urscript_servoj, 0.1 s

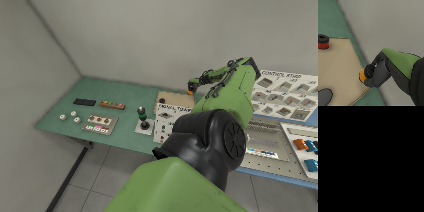R joints -54 84 56 20 104, 270 -718 133, 0 1 -100, 91 -41 -1, 28, tips 15 17 124, 15 74 125, 6 45 62, -10 43 56. Torso joints 779. Base. Head -52 54. Camera 95 -58 765, 36 -46 -81, -79 -61 0
servoj([-0.9475, 1.4648, 0.9718, 0.3562, 1.8176])
rq_move(181)
set_thumb([0.015, 0.017, 0.124])
set_index([0.015, 0.074, 0.125])
set_middle([0.006, 0.045, 0.062])
set_ring([-0.010, 0.043, 0.056])
set_torso([0.779])
set_base([0.000, 0.000, 0.0000])
set_head([-0.9085, 0.9424])

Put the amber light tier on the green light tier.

servoj([-0.9414, 1.4560, 0.9849, 0.3333, 1.8070])
rq_move(221)
set_thumb([0.016, 0.033, 0.121])
set_index([0.017, 0.058, 0.122])
set_middle([0.006, 0.045, 0.063])
set_ring([-0.010, 0.042, 0.056])
set_torso([0.807])
set_head([-0.9062, 0.9419])
